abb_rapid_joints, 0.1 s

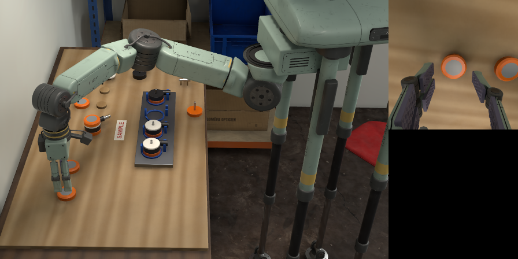R joints 21 106 -91 72 -75 94 -123, 811 167 879, 0 0 -100, -9 -100 0, 57. Torso joints 574. Base. Camera 718 1360 1932, -17 -77 -61, -98 19 2
MoveAbsJ [21.3,105.8,-90.8,72.5,-74.6,93.9,-123.4], vmax, fine, tool0;
g_MoveTo 57.4;
Set_torso [574.2];
Set_base [0.0,0.0,0.0];

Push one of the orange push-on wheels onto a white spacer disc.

MoveAbsJ [21.9,103.8,-92.0,74.5,-76.1,91.7,-122.6], vmax, fine, tool0;
Set_base [-0.2,0.0,0.0];
